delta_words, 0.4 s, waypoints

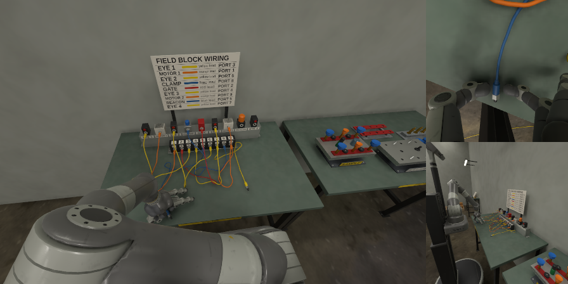R -215 809 290, 12 99 4, 77 -12 63, 23, tips 0 -24 157, 30 124 157, 0 22 160, -30 124 157. Base. Head -8 47. Camera 815, 0 73 68, 100 0 0

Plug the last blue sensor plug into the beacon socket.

R right 1 down 1 tipaway 0 close 13t500506501i500500500m500492500r500500500 B500500500
